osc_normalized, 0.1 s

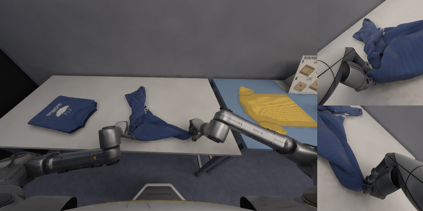R 456 -204 29, 0 0 -100, 98 18 0, 0, tips 16 38 135, 25 51 135, 7 57 138, -11 52 131. L 441 191 33, 0 0 -100, -99 -14 0, 0, tips 18 -45 134, 26 -55 136, 6 -52 136, -11 -51 131. Base. Head 0 48. Camera 133 0 643, 67 0 -75, 0 -100 0

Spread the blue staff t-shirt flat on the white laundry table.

[0.019, -0.003, 0.055, 0.007, -0.013, 0.007, 1.00, 0.000, 0.000, 0.000, 0.000, 0.000, 0.000, 0.000, 0.000, 0.000, 0.000, 0.000, 0.000, 0.025, 0.000, 0.055, 0.000, -0.013, -0.041, 1.00, 0.000, 0.000, 0.000, 0.000, 0.000, 0.000, 0.000, 0.000, 0.000, 0.000, 0.000, 0.000, 0.000, 0.000, 0.000, 0.000, 0.000]
